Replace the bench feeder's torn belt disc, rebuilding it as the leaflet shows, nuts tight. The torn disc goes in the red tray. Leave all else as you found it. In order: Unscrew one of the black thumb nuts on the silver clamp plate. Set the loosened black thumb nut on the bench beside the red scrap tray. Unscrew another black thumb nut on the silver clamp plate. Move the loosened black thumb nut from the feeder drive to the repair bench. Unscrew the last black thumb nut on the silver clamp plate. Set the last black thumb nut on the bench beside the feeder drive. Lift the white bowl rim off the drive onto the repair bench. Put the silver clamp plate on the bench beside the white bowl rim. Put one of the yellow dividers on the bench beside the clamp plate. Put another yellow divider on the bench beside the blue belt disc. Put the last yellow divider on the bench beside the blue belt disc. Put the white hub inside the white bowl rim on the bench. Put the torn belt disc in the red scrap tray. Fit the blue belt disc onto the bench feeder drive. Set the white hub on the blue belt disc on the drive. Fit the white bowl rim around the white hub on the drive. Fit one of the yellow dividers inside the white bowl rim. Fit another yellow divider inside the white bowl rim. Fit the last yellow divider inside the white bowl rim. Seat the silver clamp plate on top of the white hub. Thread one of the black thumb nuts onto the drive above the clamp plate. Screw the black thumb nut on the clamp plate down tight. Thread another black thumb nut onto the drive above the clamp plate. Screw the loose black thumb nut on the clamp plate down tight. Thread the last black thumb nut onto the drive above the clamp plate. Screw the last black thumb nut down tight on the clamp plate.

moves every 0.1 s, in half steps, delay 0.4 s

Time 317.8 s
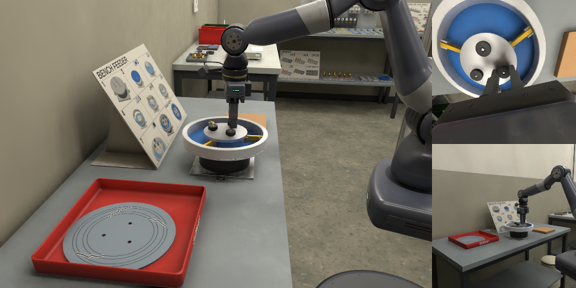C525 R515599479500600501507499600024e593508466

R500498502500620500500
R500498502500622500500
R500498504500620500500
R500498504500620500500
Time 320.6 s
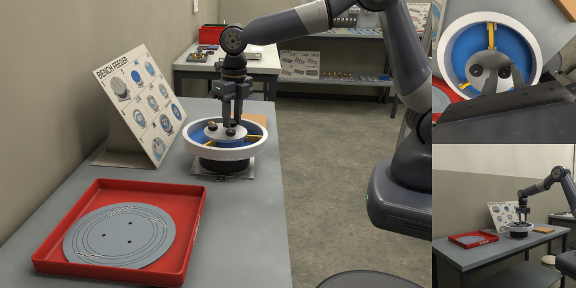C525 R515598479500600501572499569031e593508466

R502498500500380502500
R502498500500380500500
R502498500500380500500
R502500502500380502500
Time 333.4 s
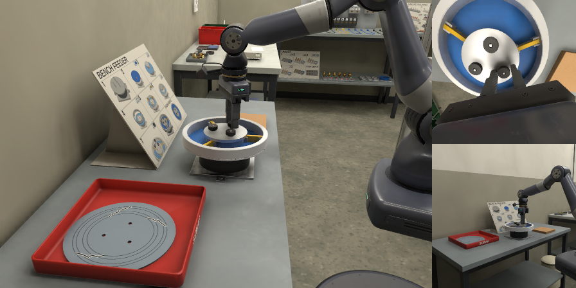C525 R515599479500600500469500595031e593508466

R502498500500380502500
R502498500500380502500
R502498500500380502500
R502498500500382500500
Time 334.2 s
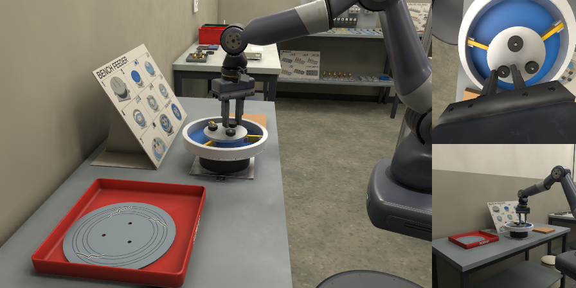C525 R514599479500600500420499439031e593508466

hold
R502498502500508500469
R504498500500550500500
R504498500500594500500
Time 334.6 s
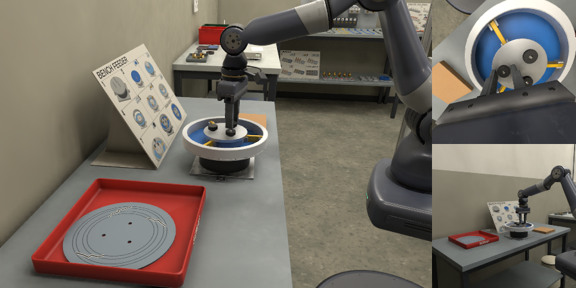C525 R514599479500600500462499407031e593508466

R502498500500616500500
R502498500500620498500
R502498498500620498500
R502498498500622500500
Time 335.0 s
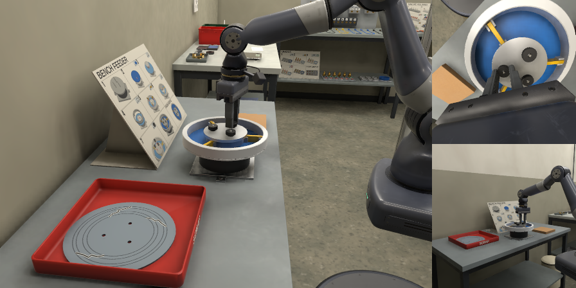C525 R514599479500600500449500414024e593508466

R500498498500620500500
R500498498500620500500
R500498498500620500500
R498498500498620500500
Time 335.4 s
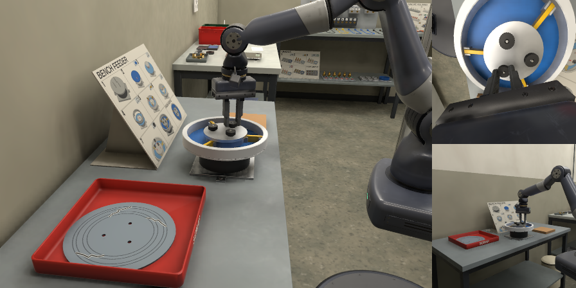C525 R515599479500600500404500474023e593508466

R498498500498620500500
R498498500498620500500
R498498500498622500500
R498498500498620500500
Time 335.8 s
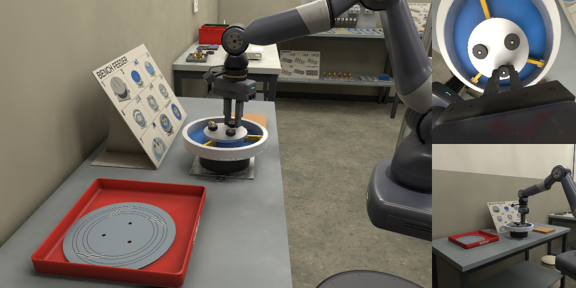C525 R515599479499600501419499559023e594507466

R498498502498622500500
R498498502500624500500
R498498502500622500500
R500498502500626500500
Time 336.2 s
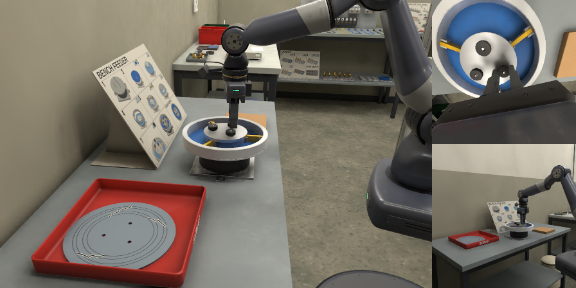C525 R515599479500600501495499600023e593508466

R502498500500624500500
R500498500500624500500
R500498500500622500500
R500498500500616500500
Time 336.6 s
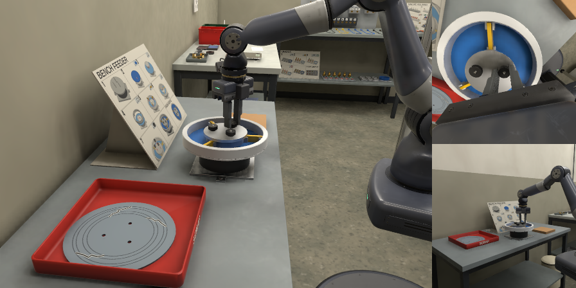C525 R515599479500600500581500558025e593508466

R500498500500574500500
hold
hold
hold
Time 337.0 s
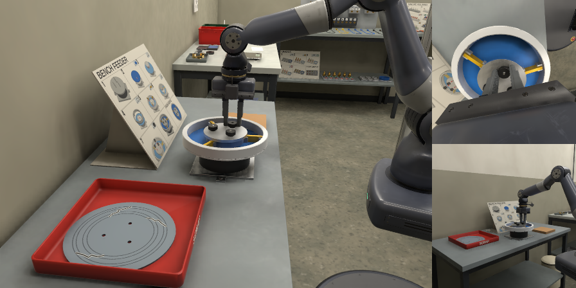C525 R515599479500600500596500472026e593508466

R500498502500550500500
R500498502500600500500
R500498502500622500500
R500498502500616500500
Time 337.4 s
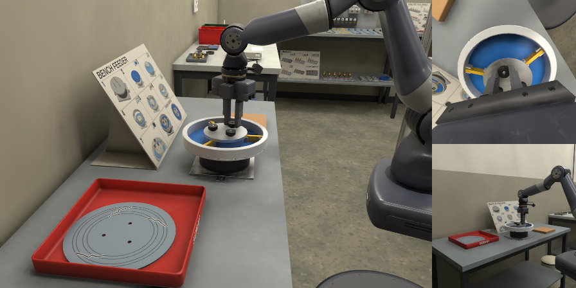C525 R515599479500600500582500443023e593508466

R502498502500574498500
R502498502500530500500
hold
R502498502500502500500
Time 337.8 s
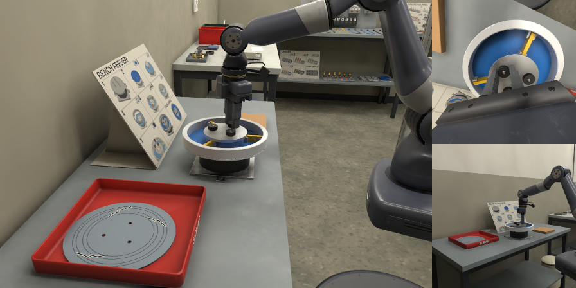C525 R515599479500600499539500408026e593508466

hold
hold
R502498502500502500515
R502498502500502500510
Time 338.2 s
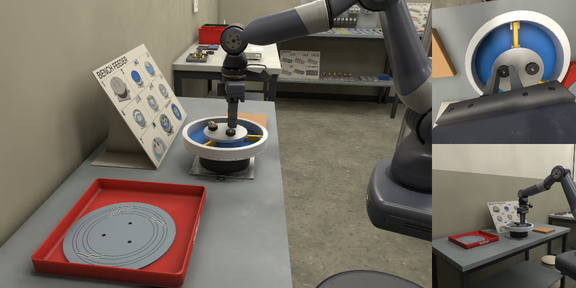C525 R515599479500600500507500400023e593508466

hold
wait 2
R502496500
R502490500
R502482500
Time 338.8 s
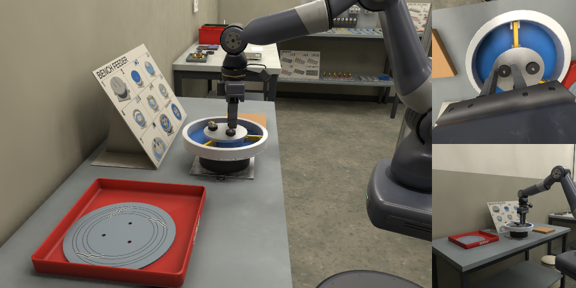C525 R515598479500600500506500400033e593508466

R504474500
R508458500
R514444499
R524438497
R536438496
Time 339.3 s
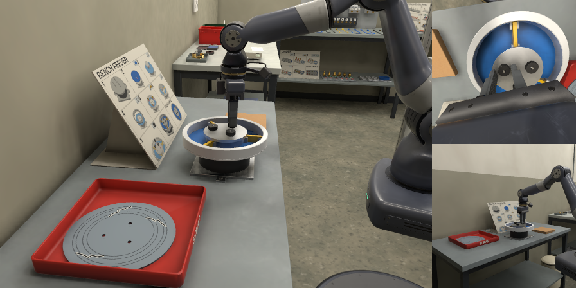C525 R515597479500600500506500400033e594507466

R548444494
R552452493
R546464492
R536476496
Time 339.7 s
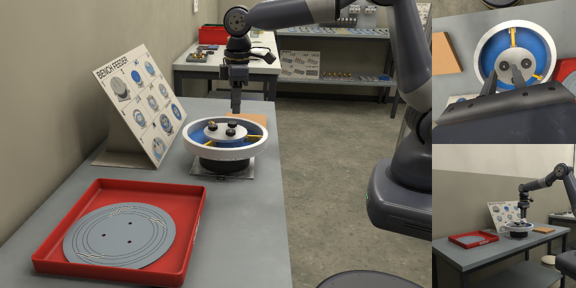C525 R517586478500600500506500400033e599504465

R520488499
hold
R502500500
hold
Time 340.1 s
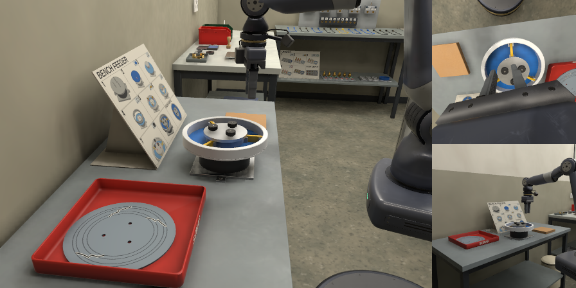C525 R527576477499600500506500400033e610499464

hold
hold
hold
hold
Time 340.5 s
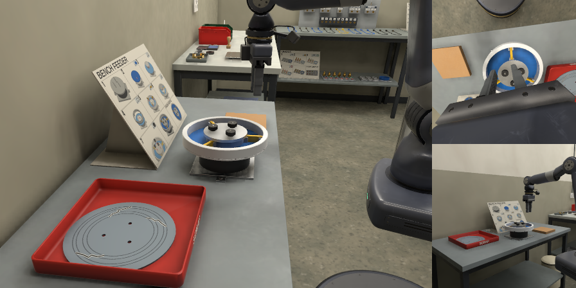C525 R529574476500600500506500400033e612498463

hold
hold
hold
hold
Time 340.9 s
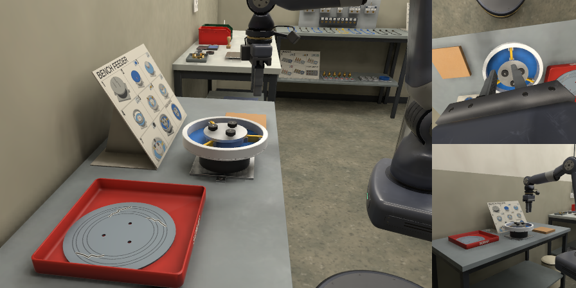C525 R529574476500600500506500400033e612498463

hold
hold
hold
hold
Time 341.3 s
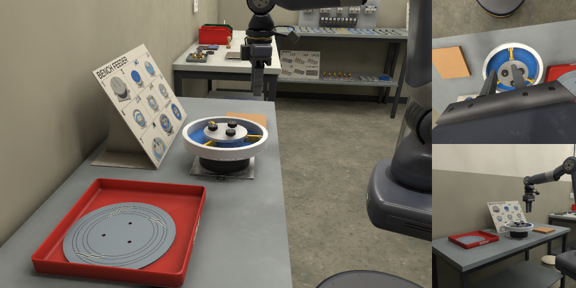C525 R529574476500600500506500400033e612498463

done
